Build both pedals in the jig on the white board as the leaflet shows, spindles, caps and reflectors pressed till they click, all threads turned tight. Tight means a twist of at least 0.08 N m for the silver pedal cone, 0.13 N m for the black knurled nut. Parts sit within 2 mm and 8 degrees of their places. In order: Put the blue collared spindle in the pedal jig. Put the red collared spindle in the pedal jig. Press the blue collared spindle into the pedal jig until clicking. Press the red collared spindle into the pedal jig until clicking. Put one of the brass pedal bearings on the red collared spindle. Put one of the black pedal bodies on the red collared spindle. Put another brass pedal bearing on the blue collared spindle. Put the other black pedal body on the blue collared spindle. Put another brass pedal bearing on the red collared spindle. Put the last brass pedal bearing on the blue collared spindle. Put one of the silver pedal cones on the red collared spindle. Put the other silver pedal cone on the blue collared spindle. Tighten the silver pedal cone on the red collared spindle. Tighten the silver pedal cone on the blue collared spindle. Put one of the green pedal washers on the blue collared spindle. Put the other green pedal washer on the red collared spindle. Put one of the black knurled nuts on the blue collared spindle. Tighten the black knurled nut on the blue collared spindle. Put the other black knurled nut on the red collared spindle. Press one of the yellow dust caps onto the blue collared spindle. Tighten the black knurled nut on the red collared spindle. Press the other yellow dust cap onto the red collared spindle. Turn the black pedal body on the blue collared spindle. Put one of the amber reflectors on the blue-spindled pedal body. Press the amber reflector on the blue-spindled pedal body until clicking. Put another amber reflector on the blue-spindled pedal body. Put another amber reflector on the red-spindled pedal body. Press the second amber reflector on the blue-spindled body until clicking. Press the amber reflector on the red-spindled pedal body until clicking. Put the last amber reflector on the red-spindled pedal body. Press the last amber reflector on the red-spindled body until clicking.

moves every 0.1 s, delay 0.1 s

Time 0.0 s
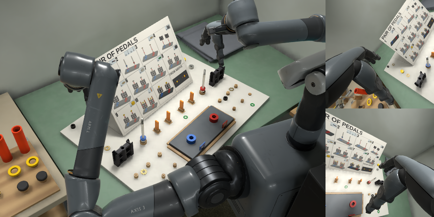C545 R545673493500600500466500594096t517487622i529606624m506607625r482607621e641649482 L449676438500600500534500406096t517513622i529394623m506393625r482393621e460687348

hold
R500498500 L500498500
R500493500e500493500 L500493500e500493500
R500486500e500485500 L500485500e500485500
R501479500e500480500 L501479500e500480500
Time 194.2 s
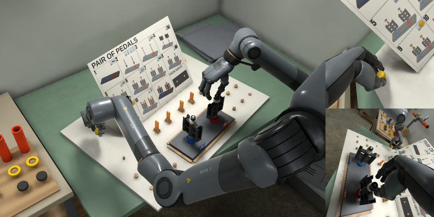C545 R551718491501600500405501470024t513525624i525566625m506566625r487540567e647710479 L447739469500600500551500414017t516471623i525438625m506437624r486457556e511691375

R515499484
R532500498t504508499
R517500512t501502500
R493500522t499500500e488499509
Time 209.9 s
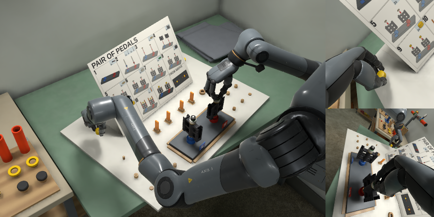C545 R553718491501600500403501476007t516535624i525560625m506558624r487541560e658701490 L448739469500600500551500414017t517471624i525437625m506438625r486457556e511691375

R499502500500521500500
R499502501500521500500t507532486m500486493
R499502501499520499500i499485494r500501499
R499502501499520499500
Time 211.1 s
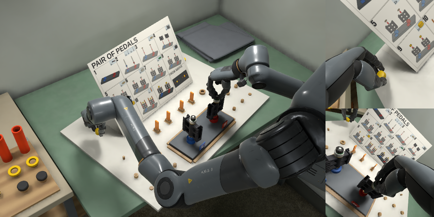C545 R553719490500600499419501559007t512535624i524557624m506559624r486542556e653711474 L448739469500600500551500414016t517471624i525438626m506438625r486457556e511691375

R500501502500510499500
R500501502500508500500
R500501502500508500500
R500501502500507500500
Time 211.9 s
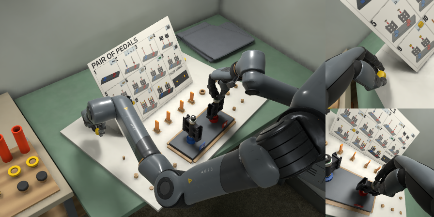C545 R553719491500600499438501578007t515535624i524558624m506558624r486542556e648713470 L448739469500600500551500414016t517471624i525438626m506438625r486457556e511691375

R500501502500507500500
R500501502500507500500
R499501502500508499500
R500501502500508499500
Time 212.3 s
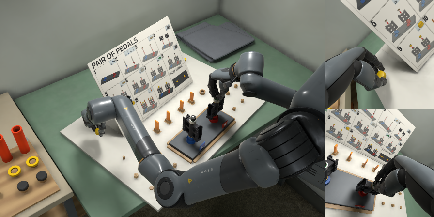C545 R553719491499600499445501584007t515534624i524558624m506558624r486542556e646713468 L448739469500600500551500414016t517471624i525438626m506438625r486457556e511691375

R500501502500507500500
R500501502500507500500t512533485
R500501502500508500500
R500501502500508500500
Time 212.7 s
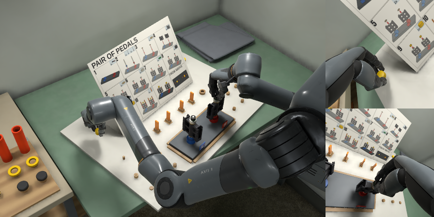C545 R553719491500600499454501589007t515534624i524558624m506558624r486542556e643714467 L448739469500600500551500414016t517471624i525438626m506438625r486457556e511691375

R500501502500507500500
hold
hold
Rt507523492i499490497m500491496 L511490501500502500500
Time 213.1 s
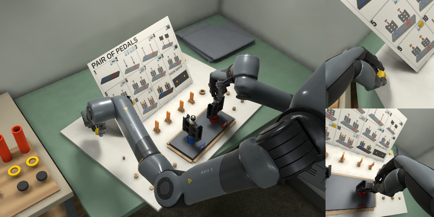C545 R553719491500600499461501592007t517534624i524558624m506558624r486542556e641714465 L448739469500600500551500414016t517471624i525438626m506438625r486457556e511691375

R500500502t501506498i500498499m500498499 L523480500500504500500t499492498i500505498m500504498
Rt500499500i500501500m500501500 L536478499500505500500
R500499501t500499500i500501500m500502500 L545483499500505500500
R500497501t501499500i500502500m500502500 L550485499500505499500
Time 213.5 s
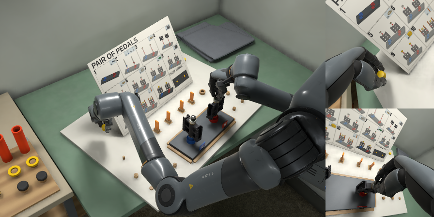C545 R553719491500600499461501592010t516532624i525559624m506558624r486542556e641714465 L457732468500600500547501412016t516471623i525438625m506438624r486457556e513693370

R500494502t501499500i500503500m500503500 L551485499500504499500
R499485507500499500500t501495499i501507500m500507500r500499502 L550484499500504500500
R497479516501497499500t501489498i501512500m500512500r500499505 L551485498499505500500
R493488532501496499500t500492499i501509500m500509500r500499505 L551485498499505499500t502492498i500504499
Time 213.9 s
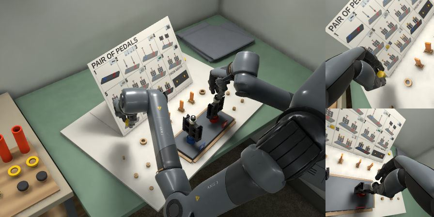C545 R553715492500600499461501592017t517529624i525563625m506563624r487542557e639714466 L478725467499600501541501409016t515471623i525438625m506437624r486457556e518698362

R491502546500496500500r500499506 L550485499500505499500
R490509553500496500500r500499505 L551485500500505499500
R490511554501496501500t500501500r500499504 L551484500500504499500
R490511554501496501500e499491523 L551485499499504499500
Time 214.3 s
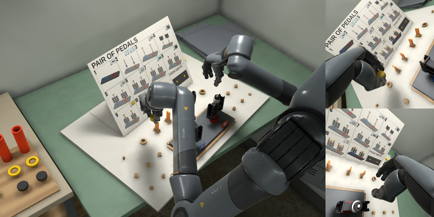C545 R549714510501600499456501590034t517521623i526572625m506571624r487540564e635712474 L500718466500600502534502406016t516471623i525438625m506438624r486457556e522701359

R489511553500496501500r500500501e497490524 L550485499499505500500
R489511554500496500500 L547485499500505500500
R490511554501496500500 L543488499500504499500
R490511554501497501500 L532498499500504499500
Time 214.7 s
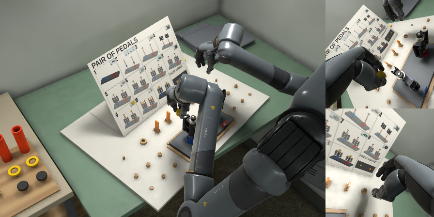C545 R545718533501600499450501587033t517522623i526572625m506571624r487540566e633708484 L522711465500600502528502404016t516471623i525438625m506438624r486457556e525703360

R489511554501497501500 L519507499500504499500
R489511553501496501500 L508507499500503499500
R489511554501496501500 L502503500
R489512554500496501500
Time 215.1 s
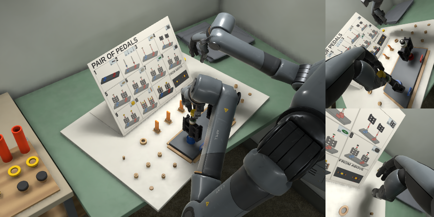C545 R541723556501600499446501584033t517522623i526572625m506571624r487540566e628701493 L531712465501600502524502403016t516471623i525438625m506438624r486457556e527705360

R490514552500495500500
R492522544501494500500
R494530534501494501500
R497532518501494501500
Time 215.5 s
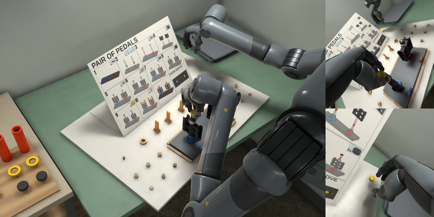C545 R536729577501600498439502579033t517522623i526572625m506572624r487540566e619691501 L531712465501600502523502403016t516471623i525438625m506438624r486457556e527705360

R500528506501495501500
R501518500501497500500
hold
hold
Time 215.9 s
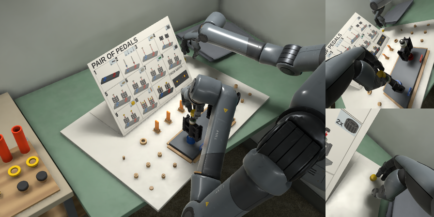C545 R536741582500600499434501575033t517522623i526572625m506572624r487540566e616689502 L531712465501600502523501403016t516471623i525438625m506438624r486457556e527705360

hold
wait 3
L499500499
hold
hold
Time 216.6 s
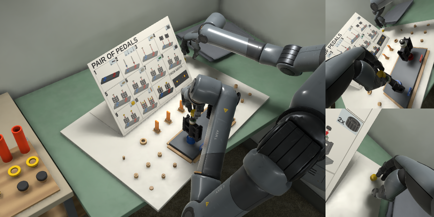C545 R536741582500600499434501575033t517522623i526572625m506572624r487540566e616689502 L531712465501600502523501403016t516471623i525438625m506438624r486457556e527705360

hold
L499501499500500501500
L498502499
L499503499
L500504499
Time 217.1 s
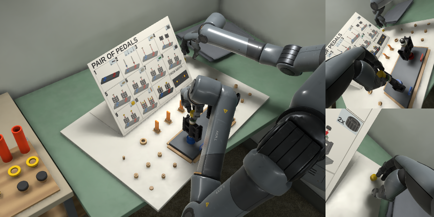C545 R536741582500600499434501575033t517522623i526572625m506572624r487540566e616689502 L531713464500600502523502403016t516471623i525438625m506438624r486457556e527705359

L500505500
L500507500t502492498m500503499
L500508500
L501507499
